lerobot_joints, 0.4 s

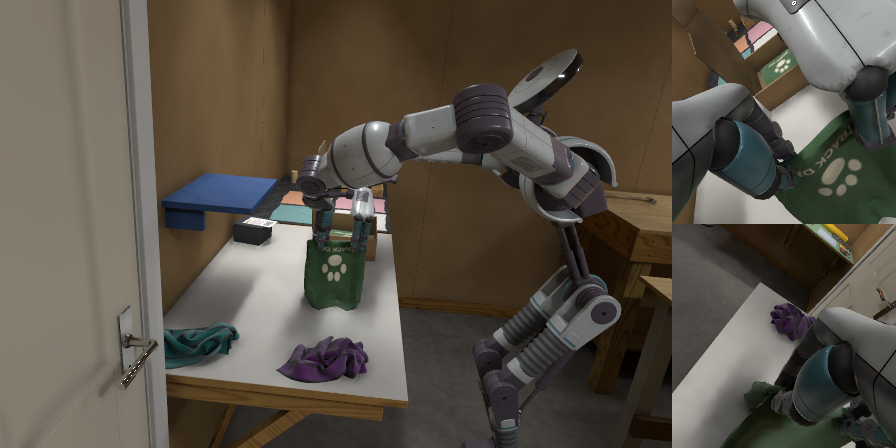R joints 113 18 -89 100 91 -54 -8, 624 220 1015, 2 0 -100, 4 100 1, 3, tips 19 41 153, 25 64 154, 5 64 154. L joints -33 139 38 89 -21 50 94, 742 218 1014, 2 0 -100, 3 100 0, 2, tips 22 -41 154, 33 -63 155, 6 -65 155. Torso joints 452. Base. Camera 640 1526 1509, 5 -95 -32, -99 -7 7
{"right_j1.pos": 112.9, "right_j2.pos": 18.4, "right_j3.pos": -88.5, "right_j4.pos": 99.6, "right_j5.pos": 91.1, "right_j6.pos": -53.8, "right_j7.pos": -8.0, "right_grip.pos": 2, "right_thumb_x.pos": 19.4, "right_thumb_y.pos": 41.1, "right_thumb_z.pos": 153.5, "right_index_x.pos": 25.3, "right_index_y.pos": 64.0, "right_index_z.pos": 154.4, "right_middle_x.pos": 5.3, "right_middle_y.pos": 64.5, "right_middle_z.pos": 154.2, "left_j1.pos": -32.6, "left_j2.pos": 139.0, "left_j3.pos": 37.8, "left_j4.pos": 89.4, "left_j5.pos": -21.1, "left_j6.pos": 50.2, "left_j7.pos": 94.2, "left_grip.pos": 2, "left_thumb_x.pos": 21.9, "left_thumb_y.pos": -41.4, "left_thumb_z.pos": 154.3, "left_index_x.pos": 32.8, "left_index_y.pos": -62.6, "left_index_z.pos": 155.1, "left_middle_x.pos": 5.5, "left_middle_y.pos": -65.0, "left_middle_z.pos": 154.6, "t1.pos": 452.2, "forward.pos": 0.0, "left.pos": 0.0, "turn_left.pos": 0.0}

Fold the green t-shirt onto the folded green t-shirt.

{"right_j1.pos": 116.2, "right_j2.pos": 18.8, "right_j3.pos": -86.8, "right_j4.pos": 100.7, "right_j5.pos": 93.3, "right_j6.pos": -56.1, "right_j7.pos": -7.9, "right_grip.pos": 0, "right_thumb_x.pos": 24.7, "right_thumb_y.pos": 73.4, "right_thumb_z.pos": 141.1, "right_index_x.pos": 29.1, "right_index_y.pos": 43.7, "right_index_z.pos": 145.4, "right_middle_x.pos": 6.9, "right_middle_y.pos": 55.5, "right_middle_z.pos": 149.8, "left_j1.pos": -28.1, "left_j2.pos": 138.7, "left_j3.pos": 37.4, "left_j4.pos": 90.7, "left_j5.pos": -20.9, "left_j6.pos": 51.5, "left_j7.pos": 96.0, "left_grip.pos": 0, "left_thumb_x.pos": 25.1, "left_thumb_y.pos": -76.7, "left_thumb_z.pos": 140.4, "left_index_x.pos": 27.9, "left_index_y.pos": -41.5, "left_index_z.pos": 145.5, "left_middle_x.pos": 6.5, "left_middle_y.pos": -55.2, "left_middle_z.pos": 149.8, "t1.pos": 452.0, "forward.pos": -0.1, "left.pos": -0.1, "turn_left.pos": 0.0}
